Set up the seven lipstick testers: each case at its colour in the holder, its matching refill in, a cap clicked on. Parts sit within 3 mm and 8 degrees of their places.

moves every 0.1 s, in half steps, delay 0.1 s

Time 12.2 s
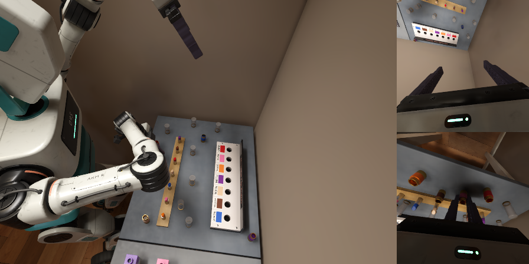C551 R470709378542591502496500600023e477623315 L501580395548586514472500596128e420571416

hold
R500496500
R502480500
R508462499500498500500
R529440498
R553428500500496500500
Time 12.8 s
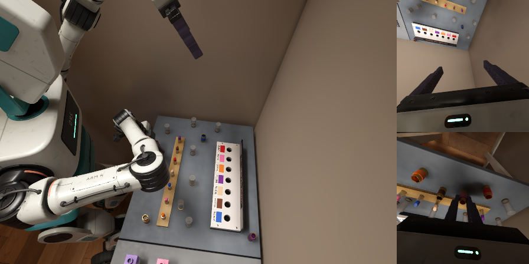C551 R471705378542591502495500600023e477620314 L501580395548586514472500596128e420571416

R577438497500496500500
R596458496500496500500
R606476498500494500500
R609488498
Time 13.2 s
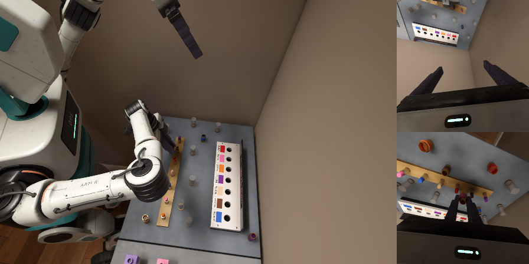C551 R486692377541591503492500600023e478614304 L501580395548586514472500596128e420571416

R608498496500496498500
R608504496500494498500
R610506496500494498500
R610508496500496498500
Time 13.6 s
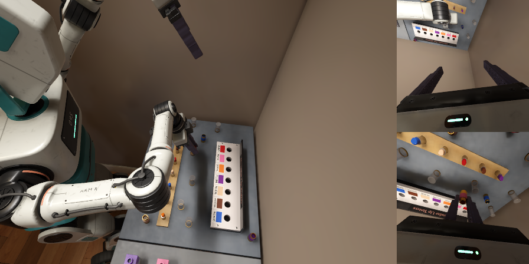C551 R507691377541591504489500599023e479616300 L501580395548586514472500596128e420571416

R608508496500496498500
R607510498500494498500
R599514499502494498500
R585518499
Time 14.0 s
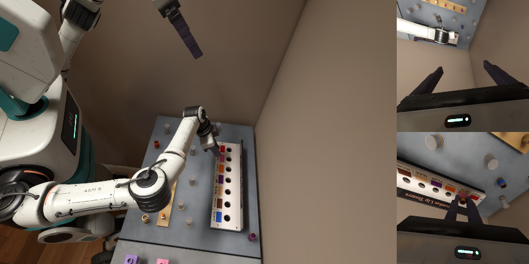C551 R534692375541591506485501599023e479621303 L501580395548586514472500596128e420571416

R557520500500498498500
R526520502
R508512503
hold
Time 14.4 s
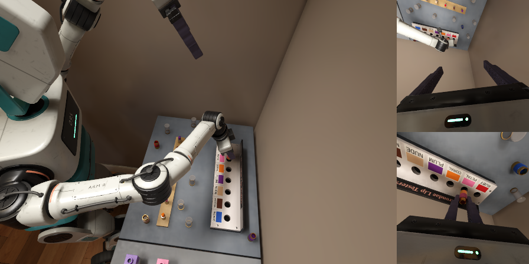C551 R548697375541591507483500599023e479626308 L501580395548586514472500596128e420571416

hold
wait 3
R498500502
hold
hold
